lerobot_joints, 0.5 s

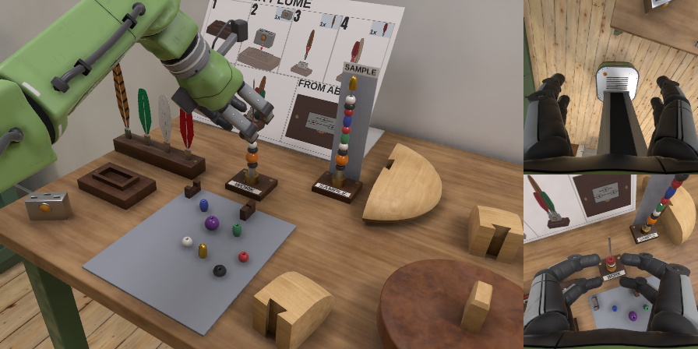R joints -1 2 51 51 136 84 -82, 687 -270 124, 55 -32 -78, -51 -86 0, 24, tips 18 -20 131, 18 20 131, -18 20 130, -18 -20 131. L joints -22 -37 77 77 110 159 -138, 382 76 127, 0 0 -100, 0 -100 0, 126, tips 18 74 147, 18 -74 147, -18 -74 147, -18 74 147. Torso joints 789. Base. Camera 121 -459 405, 82 23 -53, 29 -96 3
{"right_j1.pos": -0.9, "right_j2.pos": 2.2, "right_j3.pos": 51.4, "right_j4.pos": 51.4, "right_j5.pos": 135.6, "right_j6.pos": 84.5, "right_j7.pos": -82.4, "right_grip.pos": 19, "right_thumb_x.pos": 18.4, "right_thumb_y.pos": -20.4, "right_thumb_z.pos": 130.8, "right_index_x.pos": 18.4, "right_index_y.pos": 19.9, "right_index_z.pos": 130.9, "right_middle_x.pos": -18.4, "right_middle_y.pos": 19.6, "right_middle_z.pos": 130.4, "right_ring_x.pos": -18.4, "right_ring_y.pos": -20.1, "right_ring_z.pos": 130.9, "left_j1.pos": -22.1, "left_j2.pos": -36.9, "left_j3.pos": 76.6, "left_j4.pos": 77.0, "left_j5.pos": 110.1, "left_j6.pos": 159.2, "left_j7.pos": -137.8, "left_grip.pos": 100, "left_thumb_x.pos": 18.4, "left_thumb_y.pos": 74.0, "left_thumb_z.pos": 146.6, "left_index_x.pos": 18.4, "left_index_y.pos": -74.1, "left_index_z.pos": 146.5, "left_middle_x.pos": -18.4, "left_middle_y.pos": -74.1, "left_middle_z.pos": 146.5, "left_ring_x.pos": -18.4, "left_ring_y.pos": 74.1, "left_ring_z.pos": 146.5, "t1.pos": 788.7, "forward.pos": 0.0, "left.pos": 0.0, "turn_left.pos": 0.0}

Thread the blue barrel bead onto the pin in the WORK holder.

{"right_j1.pos": -0.6, "right_j2.pos": -12.6, "right_j3.pos": 51.4, "right_j4.pos": 61.2, "right_j5.pos": 147.2, "right_j6.pos": 73.9, "right_j7.pos": -91.2, "right_grip.pos": 14, "right_thumb_x.pos": 18.4, "right_thumb_y.pos": -17.3, "right_thumb_z.pos": 131.3, "right_index_x.pos": 18.4, "right_index_y.pos": 17.4, "right_index_z.pos": 130.4, "right_middle_x.pos": -18.4, "right_middle_y.pos": 17.7, "right_middle_z.pos": 131.0, "right_ring_x.pos": -18.4, "right_ring_y.pos": -17.1, "right_ring_z.pos": 130.3, "left_j1.pos": -22.0, "left_j2.pos": -36.6, "left_j3.pos": 76.4, "left_j4.pos": 76.9, "left_j5.pos": 110.2, "left_j6.pos": 159.1, "left_j7.pos": -137.8, "left_grip.pos": 100, "left_thumb_x.pos": 18.4, "left_thumb_y.pos": 74.0, "left_thumb_z.pos": 146.6, "left_index_x.pos": 18.4, "left_index_y.pos": -74.1, "left_index_z.pos": 146.5, "left_middle_x.pos": -18.4, "left_middle_y.pos": -74.1, "left_middle_z.pos": 146.5, "left_ring_x.pos": -18.4, "left_ring_y.pos": 74.1, "left_ring_z.pos": 146.5, "t1.pos": 788.7, "forward.pos": -0.2, "left.pos": 0.0, "turn_left.pos": 0.0}
